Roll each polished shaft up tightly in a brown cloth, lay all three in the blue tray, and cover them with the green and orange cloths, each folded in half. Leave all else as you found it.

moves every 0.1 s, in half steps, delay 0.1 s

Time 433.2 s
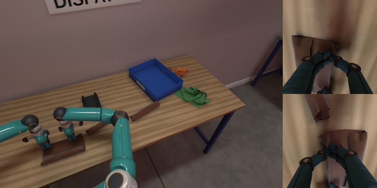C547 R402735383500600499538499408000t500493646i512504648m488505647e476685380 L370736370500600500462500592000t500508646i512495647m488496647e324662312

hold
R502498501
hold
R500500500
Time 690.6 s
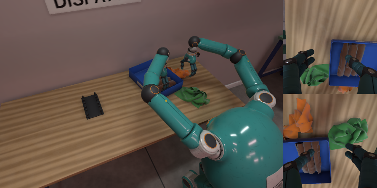C547 R586697497500600500556500417080t500451645i512548646m488548646e657658484 L535698461500600500444500583080t500549646i512452647m488452647e515648389

hold
hold
hold
hold
R509498502 L506500500500506500500t500493500i500508500m500508500
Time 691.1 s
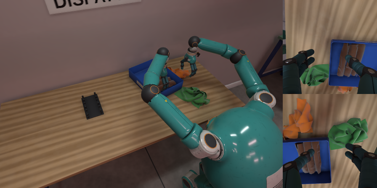C547 R586697497500600500556500417080t500451645i512548646m488548646e657658484 L535698461500600500444500583080t500549646i512452647m488452647e515648389

R519496503499500502500 L513500501500510500500t500489500i500511500m500512500
R526494504 L517500502500514500500i500511500m500512500
R529494507499500502500 L517500502500516500500t500493500i500512500m500512500
R529494507497500503500 L519502503500518500500t500489500i500512500m500512500
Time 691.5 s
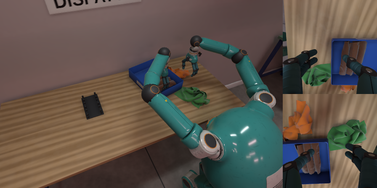C547 R591696497499600499556500417080t500451645i512548646m488548646e662659485 L538698462500600500451500587060t500539646i512462647m488463647e515648390

R532496507 L520504504500520500500t500488500i500512500m500512500
R536496508497500503500 L522504506500520500500t500488500i500512500m500511500
R537496509 L524506506500522500500t500494500i500506500m500505500
R539496507497500503500 L527508505500524500500t500494500i500505500m500504500
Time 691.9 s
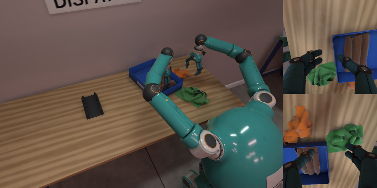C547 R598695499497600498556500417080t500451645i512548646m488548646e670659485 L542699463500600500464500593034t500527646i512476647m488476647e517649393

R539498507497500503500 L526508507500526500500t500493498i500505498m500505499
R540498509497500503500 L527508508501526498500t500497500i500502500m500502500
R543498509497500503500 L529512510501528498500
R544498507497500503500e548494491 L530514511500530500500
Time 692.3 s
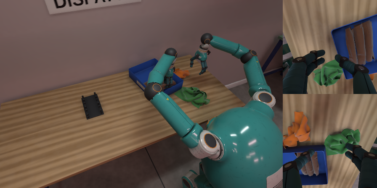C547 R606695501495600496556500417080t500451645i512548646m488548646e679660485 L548701464500600500483500599024t500521645i512480646m488480646e519650396

R544500507497500503500e545494492 L530514511500530500500
R543500509497500503500 L530514511500528500500
R542500507497500503500 L529516512500528500500
R543502506496500505500 L531520514500530500500
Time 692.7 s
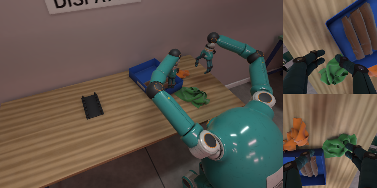C547 R616695502492600495556500417080t500451645i512548646m488548646e689660483 L555704466500600500505500600026t500522646i512479647m488479647e522652400

R543502506496500507500 L531518516500532500500
R542506507495500506500 L531518516500532500500
R542508507495500506500 L531520516500530500500
R539508505495500506500 L531520519503530500500
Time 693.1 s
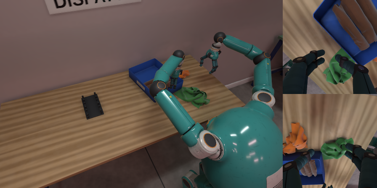C547 R625696504488599492556500417080t500451645i512548646m488548646e699661480 L561708470500600500529500596026t500522646i512479647m488479647e527655405

R539508505496500507500 L531522519503530500500
R536510505496500505500 L532524521502530501500
R533510505496500505500 L533528523502530501500
R530510505496500505500 L533530523502530501500
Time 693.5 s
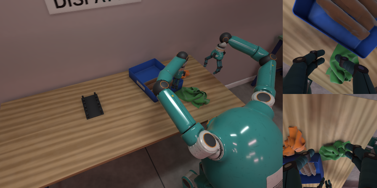C547 R633698505483598489556500417080t500451645i512548646m488548646e706662477 L568713474499600501550500587026t500522646i512479647m488479647e532659409

R527508503496500505500 L528532522502528501500
R524508503497500503500 L527534521502526501500
R521508503499500504500 L524534518502524501500
L518534516502524501500
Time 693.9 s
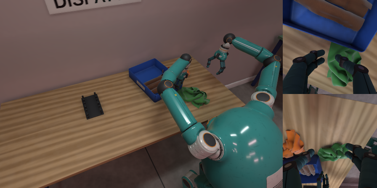C547 R639699505480597487556500417080t500451645i512548646m488548646e711662474 L575720479499600502567500575026t500522646i512479647m488479647e538663414

R504500501 L512534513502522501500
L508538509501516498500
L505538507
L505538507500504500500
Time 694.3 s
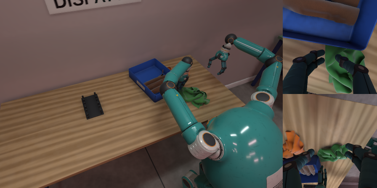C547 R640700506479597486556501417080t500451645i512548646m488548646e712662474 L577728482499600502576499565026t500522646i512479647m488479647e540668416

L502538507
L500534506500502500500
L500530503500502500500
L500518503
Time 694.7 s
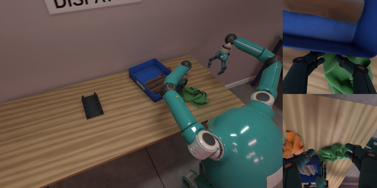C547 R640700506479597486556501417080t500451645i512548646m488548646e712662474 L578736483499600502578500563026t500522646i512479647m488479647e541672417

hold
hold
hold
hold
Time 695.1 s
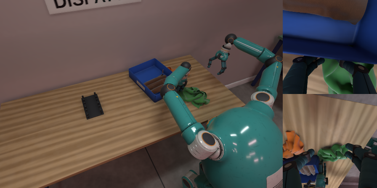C547 R640700506479597486556501417080t500451645i512548646m488548646e712662474 L578737483499600502578500563026t500522646i512479647m488479647e541673417

hold
hold
hold
hold
hold
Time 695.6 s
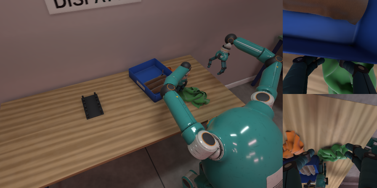C547 R640700506479597486556501417080t500451645i512548646m488548646e712662474 L578737483499600502578500563026t500522646i512479647m488479647e541673417

hold
hold
hold
hold
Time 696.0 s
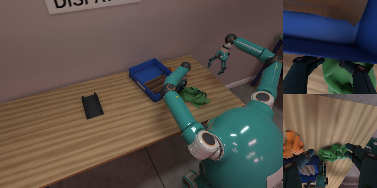C547 R640700506479597486556500417080t500451645i512548646m488548646e712662474 L578737483499600502578500563026t500522646i512479647m488479647e541673417

hold
hold
hold
hold
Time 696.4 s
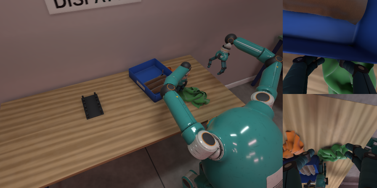C547 R640700506479597486556500417080t500451645i512548646m488548646e712662474 L578737483499600502578500563026t500522646i512479647m488479647e541673417

hold
hold
hold
hold
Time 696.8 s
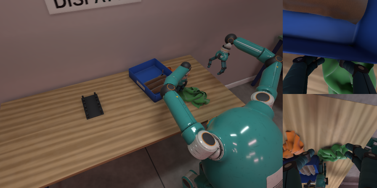C547 R640700506479597486556501417080t500451645i512548646m488548646e712662474 L578737483499600502578500563026t500522646i512479647m488479647e541673417

hold
hold
hold
hold
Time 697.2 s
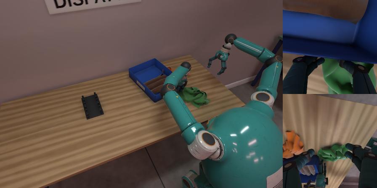C547 R640700506479597486556501417080t500451645i512548646m488548646e712662474 L578737483499600502578500563026t500522646i512479647m488479647e541673417

hold
hold
hold
hold
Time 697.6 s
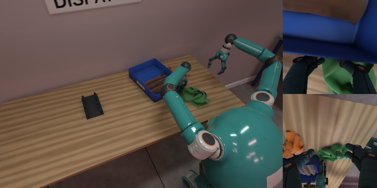C547 R640700506479597486556501417080t500451645i512548646m488548646e712662474 L578737483499600502578500563026t500522646i512479647m488479647e541673417

hold
hold
hold
hold
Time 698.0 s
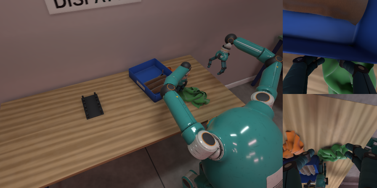C547 R640700506479597486556501417080t500451645i512548646m488548646e712662474 L578737483499600502578500563026t500522646i512479647m488479647e541673417

hold
hold
hold
hold
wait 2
